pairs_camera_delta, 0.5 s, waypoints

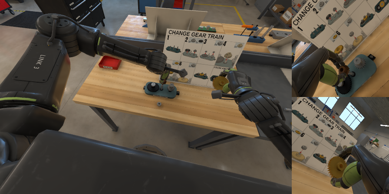R 354 -64 502, 13 4 99, 24 -97 1, 64, tips 16 7 124, 23 86 125, 7 86 126, -10 43 56, -22 42 51. L 98 -97 599, 0 52 85, -44 77 -47, 18, tips 14 -31 124, 24 -64 126, 6 -64 124, -10 -42 56, -22 -41 51. Base. Head 12 58. Camera 568, 0 -53 -85

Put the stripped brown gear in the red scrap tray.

R: position x=+0 y=+0 z=-1 grip=-15 thumb thumb_x=+0 thumb_y=+25 thumb_z=-3 index index_x=+0 index_y=-12 index_z=-1 middle middle_x=+0 middle_y=-12 middle_z=-2 ring ring_x=+0 ring_y=+0 ring_z=+0 little little_x=+0 little_y=+0 little_z=+0 | L: position x=-38 y=-22 z=-9 rotation rx=+3.7 ry=-1.4 rz=-3.7 grip=-15 thumb thumb_x=+4 thumb_y=-15 thumb_z=-5 index index_x=-2 index_y=+12 index_z=-4 middle middle_x=+0 middle_y=+4 middle_z=-1 ring ring_x=+0 ring_y=+0 ring_z=+0 little little_x=+0 little_y=+0 little_z=+0 | base forward=+0 left=+0 turn_left=+0.0
